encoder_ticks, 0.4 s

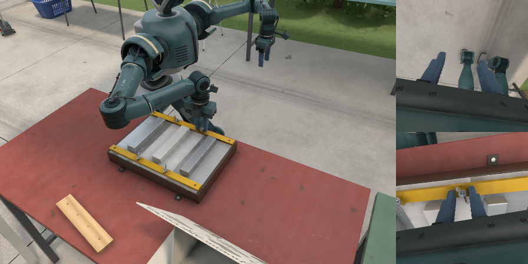R joints 80 69 -80 132 -92 93 -33, 332 -253 81, 0 0 -100, 100 10 0, 24. L joints 94 59 -83 120 96 -98 59, 386 235 144, 1 0 -100, -4 -100 0, 57. Torso joints 319. Base. Camera 814 -999 842, -42 62 -66, 85 52 -5
2953,2833,1142,3555,997,3105,1677,24,3112,2724,1108,3414,3145,936,2721,57,319,0,0,2048

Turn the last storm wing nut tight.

2953,2833,1142,3555,997,3105,1677,0,3112,2724,1108,3414,3145,936,2721,57,319,0,0,2048
